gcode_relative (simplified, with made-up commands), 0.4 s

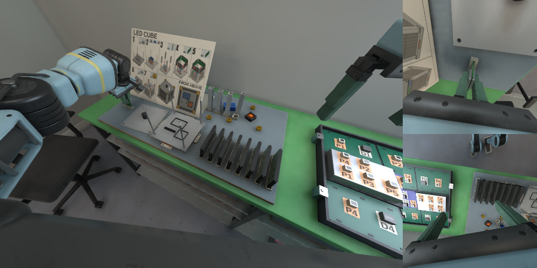R 399 -245 1107, 0 0 -100, 0 100 0, 110. L 711 437 848, 12 32 -94, -93 36 1, 11. Base. Head 6 51. Camera 204 8 1260, 63 7 -77, 10 -99 0

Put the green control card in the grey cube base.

T2 G91 G1 X-2.0 Y-1.1 Z13.9 A0.0 B0.0 C0.0 S0.0
